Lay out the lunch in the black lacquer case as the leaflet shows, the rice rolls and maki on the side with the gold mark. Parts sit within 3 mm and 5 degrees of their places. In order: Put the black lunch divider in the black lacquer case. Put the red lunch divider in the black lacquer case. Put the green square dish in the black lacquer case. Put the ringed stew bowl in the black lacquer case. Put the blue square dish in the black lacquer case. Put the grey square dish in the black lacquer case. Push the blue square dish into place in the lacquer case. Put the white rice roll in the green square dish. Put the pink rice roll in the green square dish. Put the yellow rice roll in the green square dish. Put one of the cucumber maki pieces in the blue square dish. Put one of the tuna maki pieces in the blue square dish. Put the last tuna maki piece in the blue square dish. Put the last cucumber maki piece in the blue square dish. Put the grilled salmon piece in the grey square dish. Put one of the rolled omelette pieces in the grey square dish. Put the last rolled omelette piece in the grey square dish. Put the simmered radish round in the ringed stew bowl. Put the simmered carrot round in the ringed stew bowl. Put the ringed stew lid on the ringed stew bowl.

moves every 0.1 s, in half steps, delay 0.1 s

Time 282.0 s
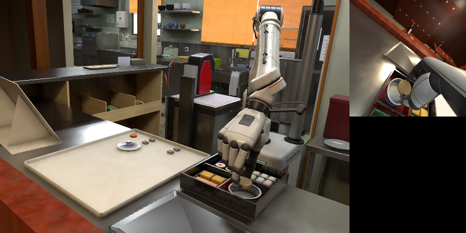C516 R553601438499600499436499423029t521532677i521602678m509562594r486559584l469558576e590487556

hold
hold
Rt501506499i500495499m500501500r499500499
hold
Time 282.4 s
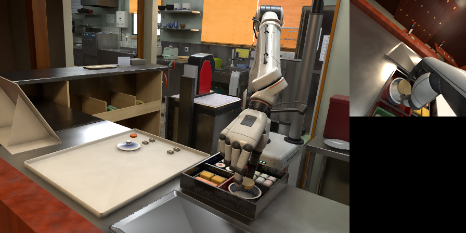C516 R553601438500600500436499423029t521532677i521602678m509562594r486559584l469558576e590487556

hold
hold
hold
R503508501
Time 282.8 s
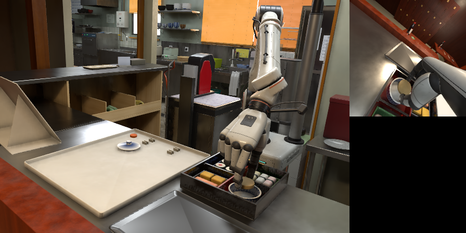C516 R553601438500600500436500423029t522532677i521603678m509563594r486559584l469558576e590487556

R507516500
R506520501500498500500
R501514502
R499508503
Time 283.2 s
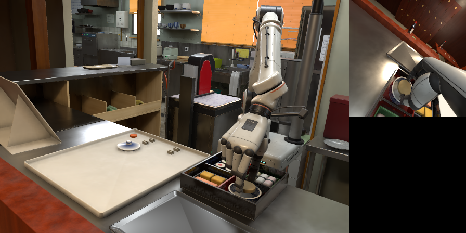C516 R554605438500600500437500422029t522532677i521603678m509563594r486559584l469558576e590487554

hold
R499498503
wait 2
Rt500503500i500497500
Rt500499500i500499500
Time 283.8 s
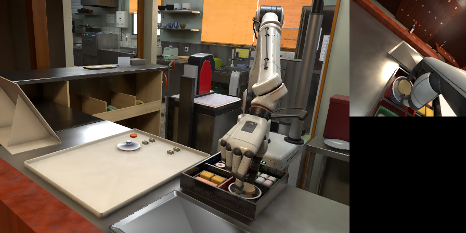C516 R554605438500600500437500422030t522532677i521603678m509563594r486559584l469558576e590487554

Ri500501500
Rt500499500i500502500
Rt500498500i500503500
Rt500497500i500503500
